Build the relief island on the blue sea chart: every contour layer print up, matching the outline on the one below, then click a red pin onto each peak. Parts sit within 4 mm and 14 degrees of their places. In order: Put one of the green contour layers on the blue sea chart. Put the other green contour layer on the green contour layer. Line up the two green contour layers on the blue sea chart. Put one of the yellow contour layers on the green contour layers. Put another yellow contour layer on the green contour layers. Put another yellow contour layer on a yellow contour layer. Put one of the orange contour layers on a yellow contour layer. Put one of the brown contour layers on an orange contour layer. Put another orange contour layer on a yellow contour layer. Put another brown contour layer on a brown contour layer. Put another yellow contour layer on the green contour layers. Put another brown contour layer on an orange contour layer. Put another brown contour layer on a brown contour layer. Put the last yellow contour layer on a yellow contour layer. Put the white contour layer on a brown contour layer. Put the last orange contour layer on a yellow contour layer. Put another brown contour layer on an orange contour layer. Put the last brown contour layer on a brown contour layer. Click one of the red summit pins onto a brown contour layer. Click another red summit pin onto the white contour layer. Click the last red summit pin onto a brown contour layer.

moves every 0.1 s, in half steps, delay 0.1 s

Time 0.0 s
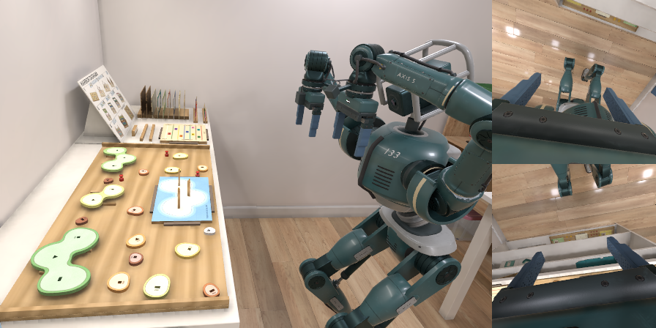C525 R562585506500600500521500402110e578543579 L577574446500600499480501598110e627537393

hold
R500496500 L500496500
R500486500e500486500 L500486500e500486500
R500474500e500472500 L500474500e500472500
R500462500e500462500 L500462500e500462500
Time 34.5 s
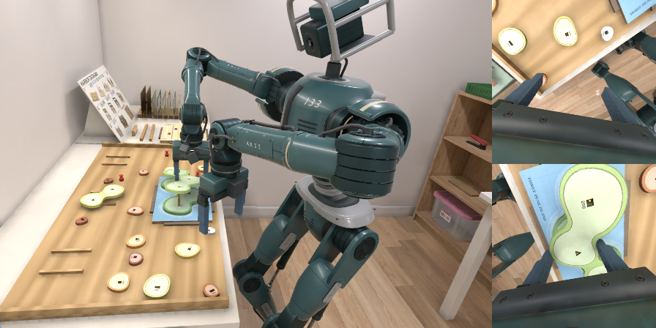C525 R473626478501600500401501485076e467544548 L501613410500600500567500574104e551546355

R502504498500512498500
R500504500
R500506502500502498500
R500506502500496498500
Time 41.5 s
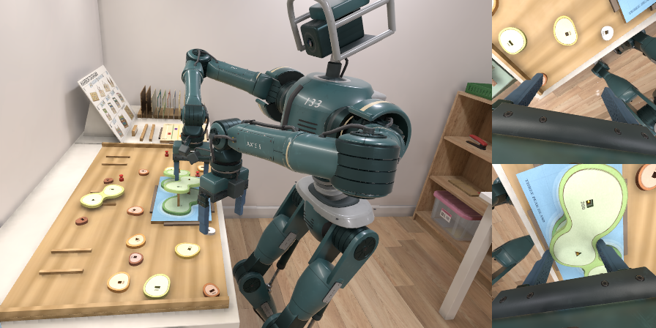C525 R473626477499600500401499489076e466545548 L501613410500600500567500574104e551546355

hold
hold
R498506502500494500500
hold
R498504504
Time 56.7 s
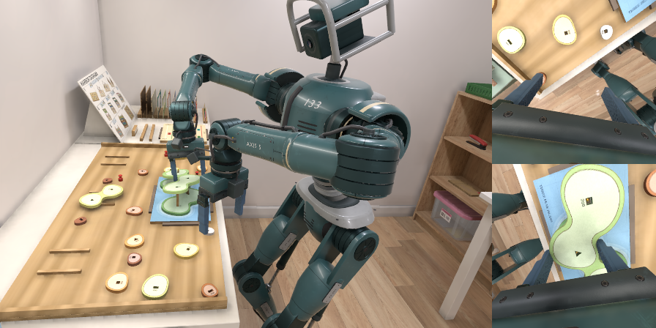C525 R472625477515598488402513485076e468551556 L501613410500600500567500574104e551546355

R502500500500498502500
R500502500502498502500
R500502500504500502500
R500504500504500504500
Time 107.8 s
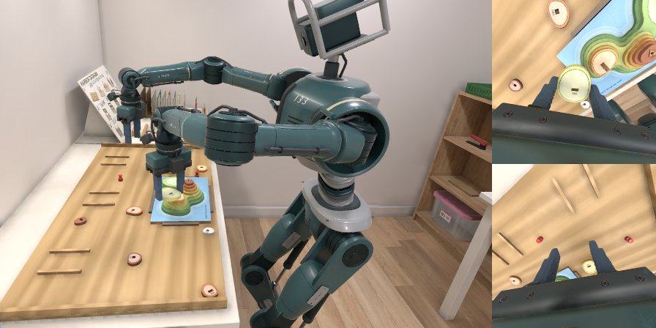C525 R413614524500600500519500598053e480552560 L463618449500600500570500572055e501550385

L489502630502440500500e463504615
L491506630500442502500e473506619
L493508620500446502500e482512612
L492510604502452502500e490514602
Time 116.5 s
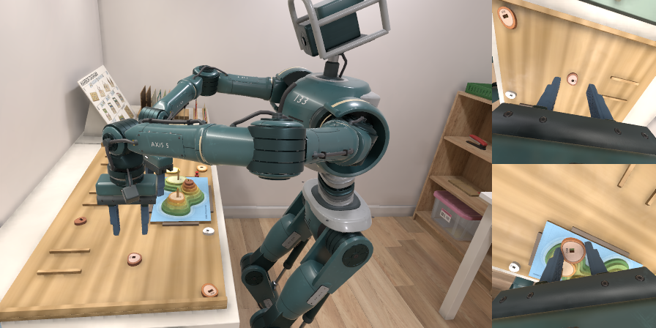C525 R451624457500600499421500561038e475555527 L453613395500600501401500485047e520546363

R544478509502408498500e500484518
R540490509500416500500e500488516
R538498507500426500500
R528508505500442500500
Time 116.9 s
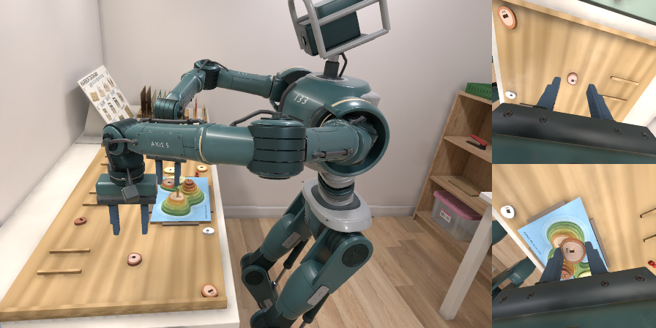C525 R461619459500600500400500499038e475551532 L453613395500600501401500485047e520546363

R518510504500458500500
R510508502500478498500
hold
hold
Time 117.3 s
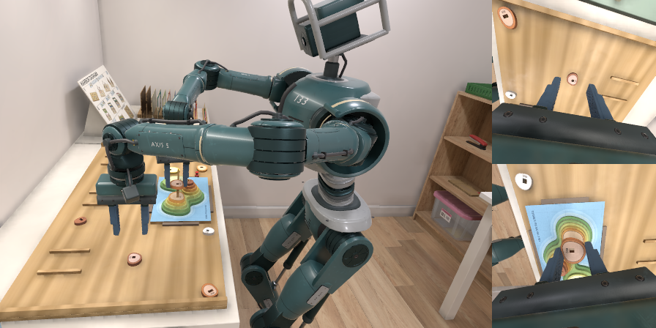C525 R465620460500600499406500467038e475552534 L453613395500600501401500485047e520546363

R500508500
R500516500
R500518500
R500514500
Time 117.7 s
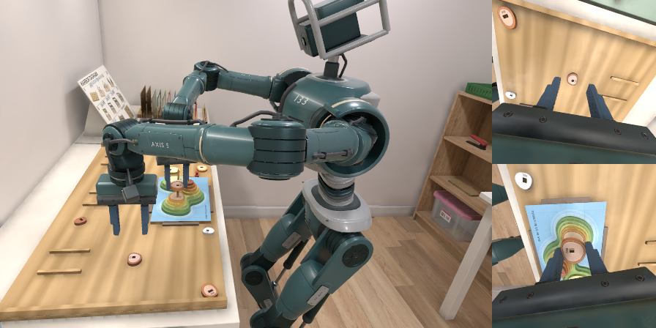C525 R465622460501600499406500467038e475553533 L453613395500600501401500485047e520546363

R500508500
R500504500
hold
hold
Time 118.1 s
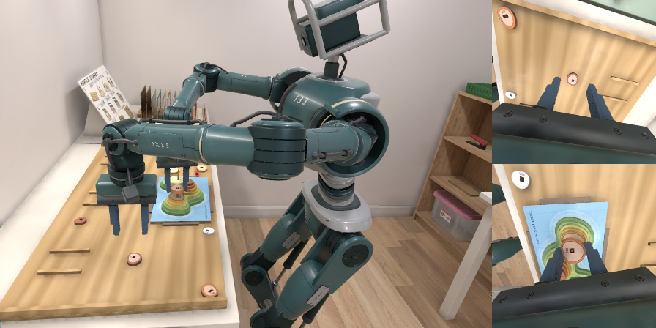C525 R465624460501600499406500467038e475554533 L453613395500600501401500485047e520546363

R500516500
R500530500
R500528500
R500516500500500500511
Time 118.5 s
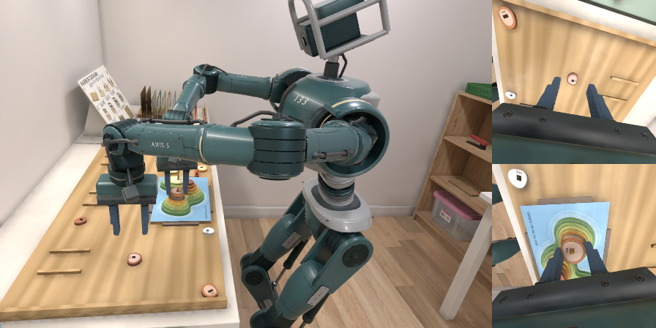C525 R465627460501600499406500467038e475556533 L453613395500600501401500485047e520546363

hold
hold
hold
R500498500 L498502500
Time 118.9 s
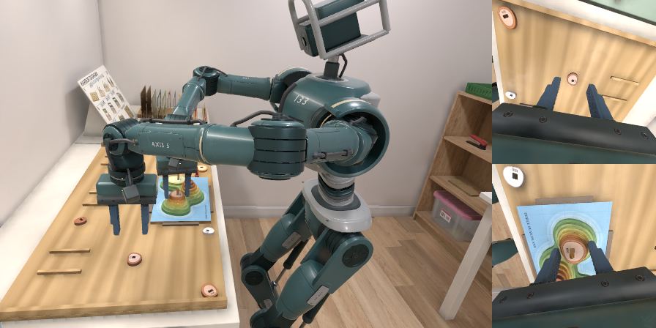C525 R465629460501600499406500467049e475557533 L453613395500600501401500485047e520546363

R498478504500498500500 L498516506
R496460514500490500512 L496532514
R487456544500472500500 L495552524
R478464579500454500500 L493566532e474520519
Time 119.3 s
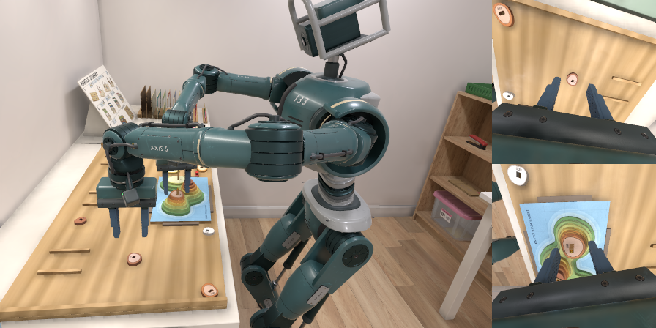C525 R465625461501600499407500464054e475555534 L452617397500600501401500485047e519547364

R470480607500438500500 L493574534
R467494621500428500500 L493570532
R467510625500424500500 L494558522
R469522623502424500500 L496542514
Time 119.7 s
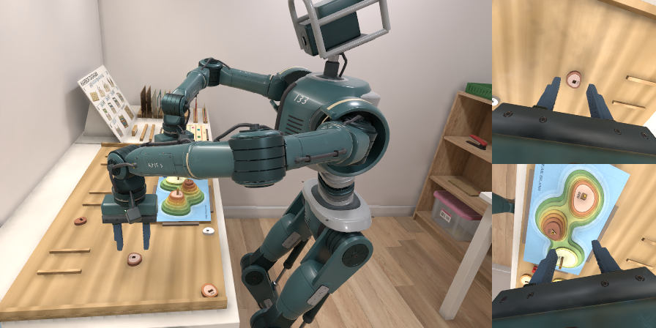C525 R459620482500600499430499428061e478553554 L451632404500600501401500485047e513553368

R469538619502428500500e536516585 L498522506
R469550615500430500500e538516575 L500508502
R472554605500436500500
R476550591502444500500 L500500500
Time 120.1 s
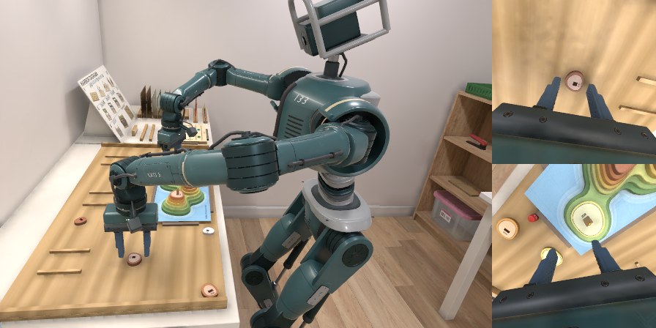C525 R452627507500600499477499403061e485556573 L450637405500600501401500485047e511556369

R482542568502458500500
R487534546502472500500
R492518522500486502500
R498506506
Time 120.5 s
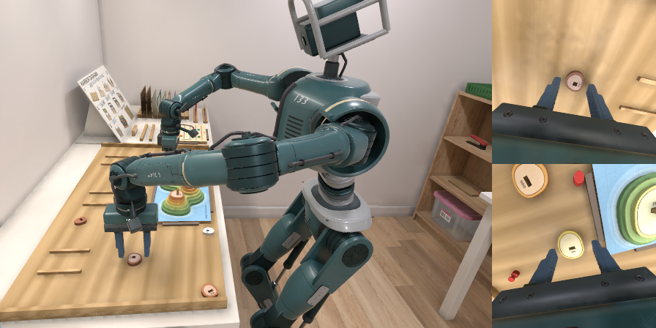C525 R448637522500600499509499400061e490561581 L450637405500600501401500485047e511556369

hold
hold
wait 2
R500498498
hold
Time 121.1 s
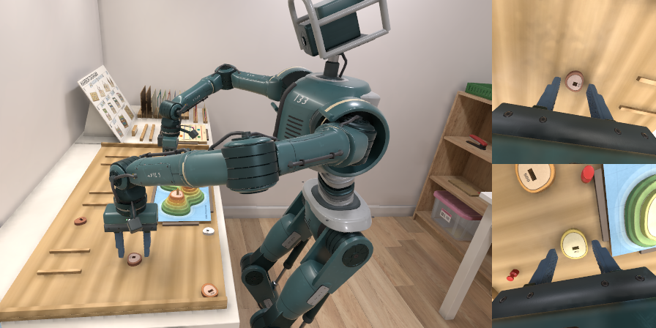C525 R447638523500600499511499401061e491561582 L450637405500600501401500485047e511556369

hold
hold
R500512500 L500512500
R498524500 L500524500
R498524500 L500522500
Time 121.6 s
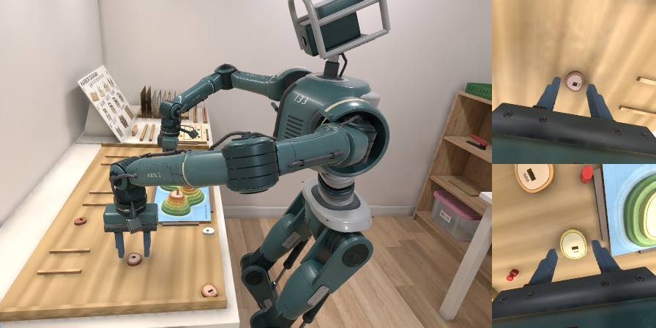C525 R447638523500600499511499401061e491561581 L450638405500600501401500485047e511556369

R500514500500500498474 L500512500500502500474
L500504500
R500502500500500500500
R500502498
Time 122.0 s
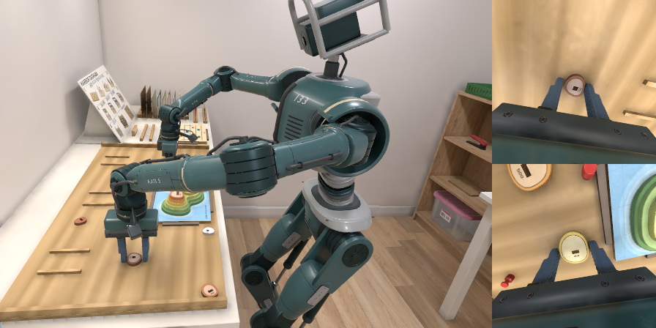C525 R447641523500600499511499401049e490563581 L450641405500600501401500485034e511558370

hold
hold
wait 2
L500488506500510500500
L502476514500524500500e500482502
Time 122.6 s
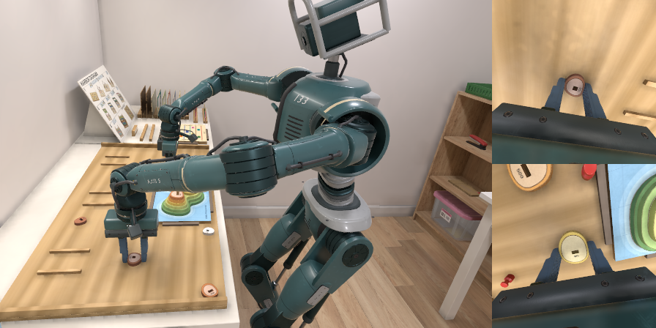C525 R447641523500600499511499401047e490563581 L450641405500600501401500486032e511558370

L507474526500544500500e496478506
L511478540500562498500
L513478550500576500500
L515478554500584500500
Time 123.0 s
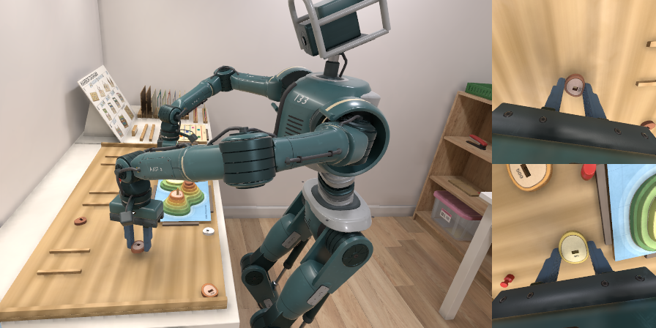C525 R447641523500600499511499401047e490563581 L452636412500600501403500523032e510555371

L515476554500588500500
L515476556500588500500e486490518
L513476556500588500500e484486522
L515478556500588498500e484490522
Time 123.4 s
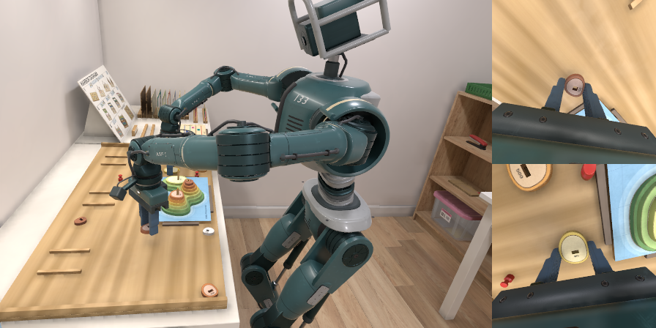C525 R447641523500600499511499401047e490563581 L455631424500600501437499578032e508553374

L515476556500590500500e485488524
L515476556500590500500
L513476556500588500500
L513478556500588500500
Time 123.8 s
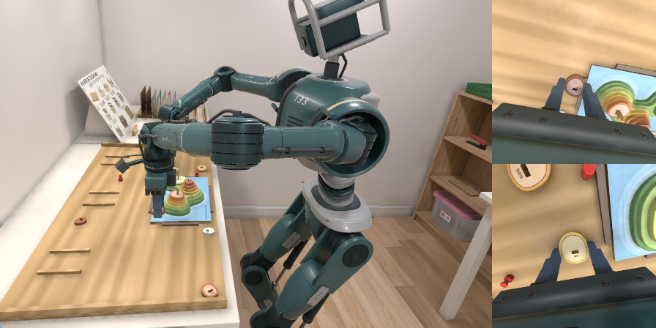C525 R447641523500600499511499401047e490563581 L459625436500600500499500600032e505551378

L515478554500588500500e483492530
L515476556500590500500e485488530
L515478556500590500500e483492534
L515482556500588500500e485500530
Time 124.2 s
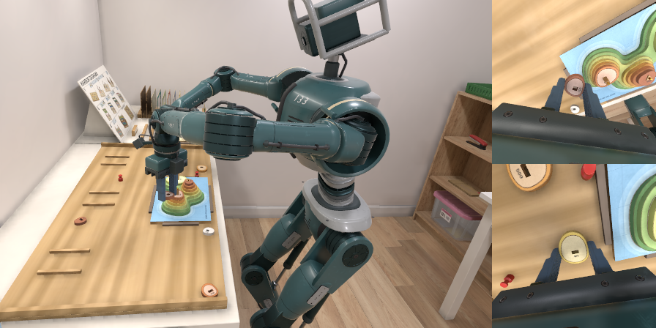C525 R447641523500600499511499401047e490563581 L462620448500600500561500579032e502549384

L513490552500582500500e485500532
L511498546500572500500
L507506534500556500500
L506512522500538500500
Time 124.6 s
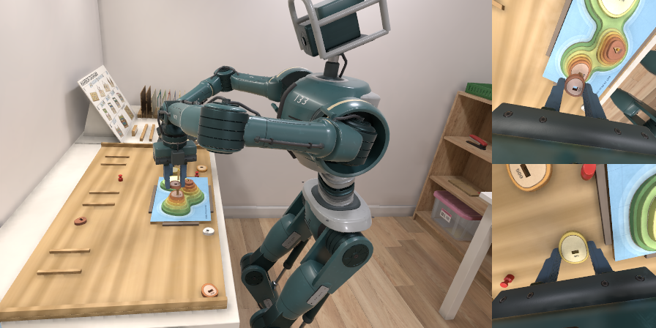C525 R447641523500600499511499401047e490563581 L465619458500600500594500533032e498549391

L504508512500520500500
hold
hold
hold
L498508500
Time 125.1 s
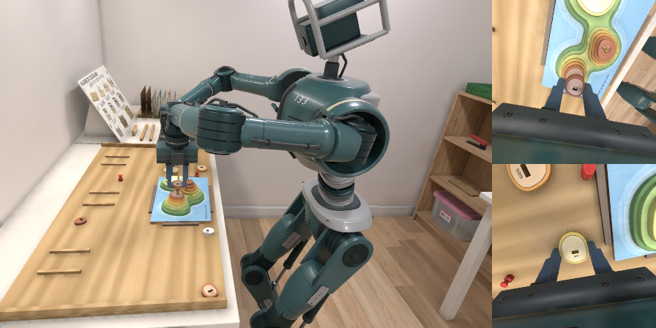C525 R447641523500600499511499401047e490563581 L466620460500600500598500521032e497550393

L498516500
L500518500
L500514500
L500510500
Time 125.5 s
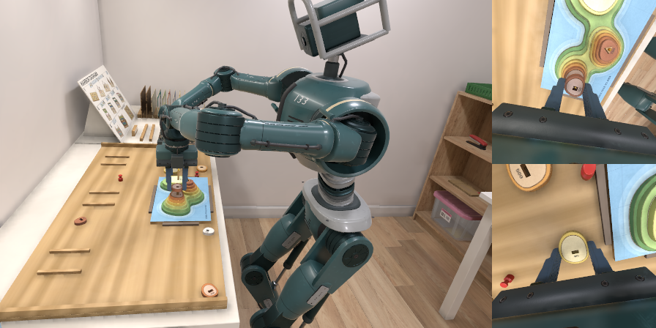C525 R447641523500600499511499401047e490563581 L465623460500600500598500521032e497552394

hold
hold
hold
L500508500
L500514500
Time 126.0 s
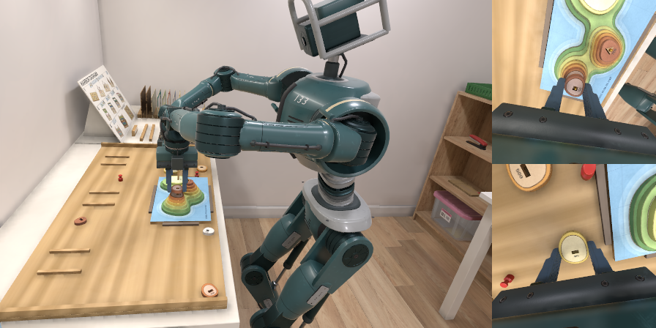C525 R447641523500600499511499401047e490563581 L465624460500600500598500521032e497553394

L500516500
L500512500500502500510
L500508500
hold
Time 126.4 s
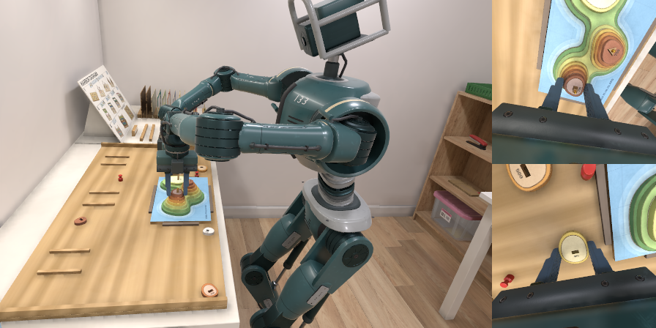C525 R447641523500600499511499401047e490563581 L466627461500600500598500520041e497554394

hold
R500500500500502500500 L500496498
R502488496500510500500 L504482496
R504476492500522500500 L510468490500500500503e508478486
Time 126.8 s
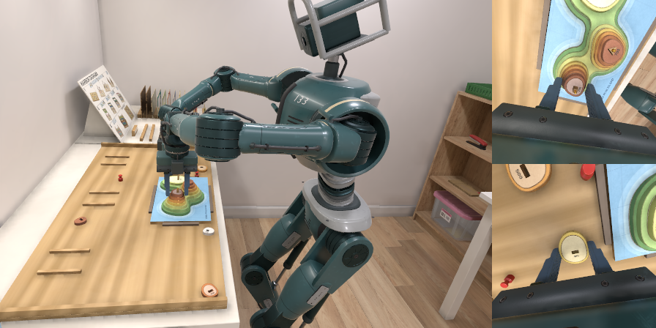C525 R447641523500600499510499400047e490563581 L466626460500600500598500520042e497554394

R506472486500544500500 L533474469e519476462
R508474480500562500500 L559496445500502500500e533484435
R509474472500576500500 L572526430
R511474470500584500500 L576546428500504498500
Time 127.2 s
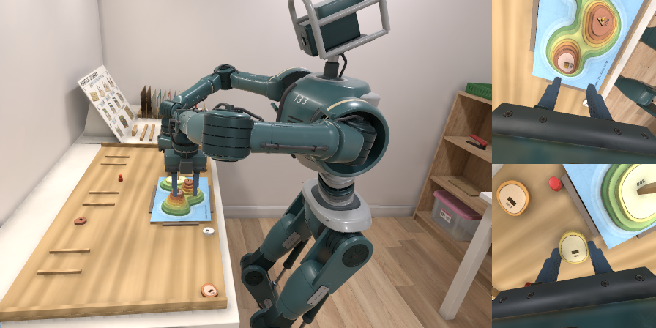C525 R449636519500600499474499404047e490561580 L474623452499600500598501519045e501550386

R513474470500588500500e490484484 L573552434500504498500
R513474470500590500500 L563548443
R511474470500590500500 L547542457500502500500
R511474472500590498500 L531536473
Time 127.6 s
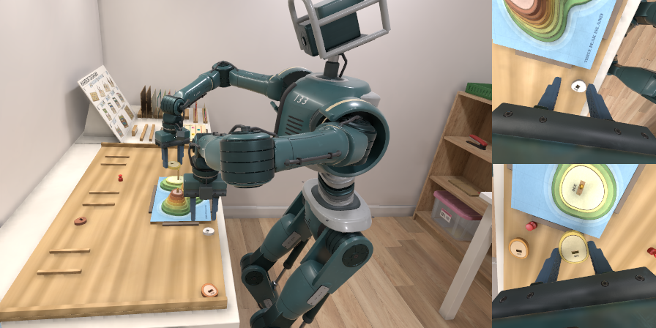C525 R451630513500600500420500440047e488558577 L489634438500600501598500517045e510554371

R511474470500590500500 L514520488
R511474470500590500500
R511474470500590500500e492482484 L500500500
R513474470500590500500e492478482
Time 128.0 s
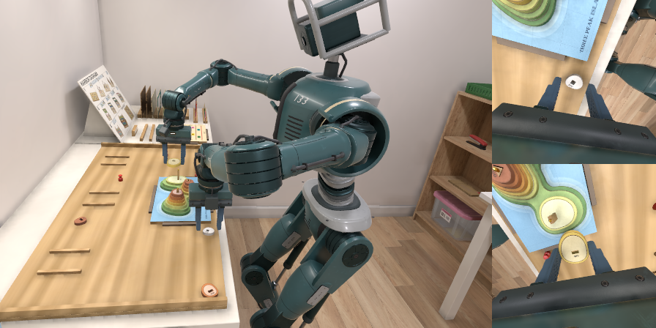C525 R454624507500600500400500502047e486556574 L492637436500600501599500517045e513557368

R513482470500590500500
R513490470500590500500
R511494470500592500500
R511498470500590500500
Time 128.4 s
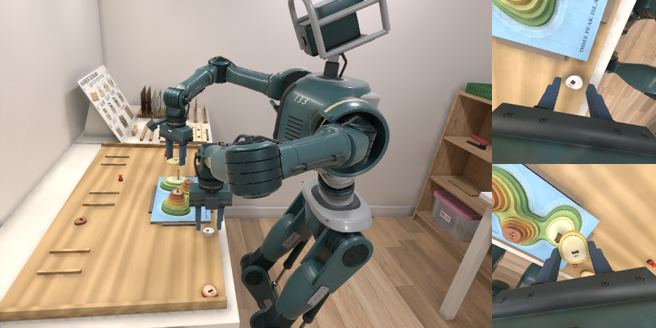C525 R457621500500600500423500564047e484553570 L492637436500600501599500517045e513557368

R509500472500584500500
R509502476500574500500e492494480
R508506482500558500500e494494484
R506510486498540500500e496500490
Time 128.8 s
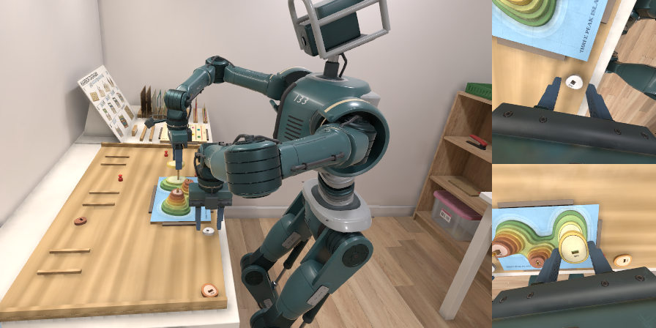C525 R459621494500600500471500596047e482552565 L492637436500600501599500517045e513557368

R502508494500522500500
R502504498
hold
R500500500
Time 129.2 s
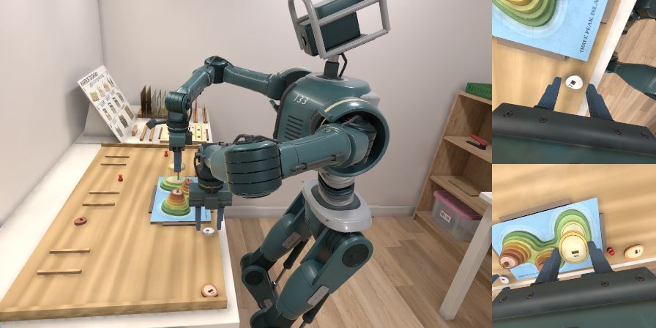C525 R460622493500600500485500599047e481552564 L492637436500600501599500517045e513557368

hold
hold
hold
R500500502
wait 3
